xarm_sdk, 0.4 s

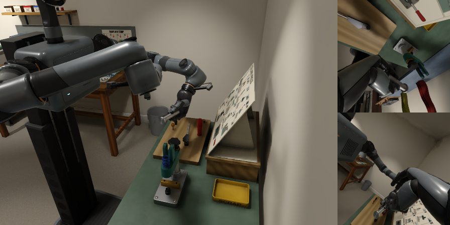R 499 -77 420, -21 49 -85, -23 82 53, 44, tips 17 16 124, 26 77 125, 6 77 125, -13 40 67. L 519 61 247, -21 -98 4, 14 1 99, 9, tips 16 -29 123, 24 -56 126, 6 -54 125, -13 -42 57. Base. Camera 865 -737 742, -36 80 -48, 92 39 -4
right.set_servo_cartesian([498.7, -76.6, 419.7, 148.2, -3.5, -161.9])
right.set_gripper_position(393)
right.move_thumb(16.7, 16.3, 123.6)
right.move_index(26.3, 77.3, 124.8)
right.move_middle(5.6, 77.1, 124.7)
right.move_ring(-13.1, 40.3, 66.6)
left.set_servo_cartesian([519.1, 60.6, 247.0, 87.7, 7.8, -12.4])
left.set_gripper_position(80)
left.move_thumb(16.1, -29.4, 123.2)
left.move_index(24.2, -55.5, 125.6)
left.move_middle(5.6, -54.4, 124.5)
left.move_ring(-13.5, -42.1, 57.0)
base.move(0.0, 0.0, 0.0)

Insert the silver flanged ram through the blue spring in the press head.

right.set_servo_cartesian([498.5, -75.7, 418.1, 148.3, -3.4, -162.3])
right.set_gripper_position(392)
right.move_thumb(16.8, 16.0, 123.5)
right.move_index(26.7, 77.1, 124.8)
right.move_middle(5.6, 77.0, 124.7)
right.move_ring(-13.2, 40.3, 66.7)
left.set_servo_cartesian([506.7, 36.8, 268.5, 70.1, 12.3, -11.1])
left.set_gripper_position(0)
left.move_thumb(20.1, -59.5, 111.4)
left.move_index(22.2, -36.3, 117.3)
left.move_middle(5.6, -40.6, 116.9)
left.move_ring(-13.2, -41.3, 57.5)
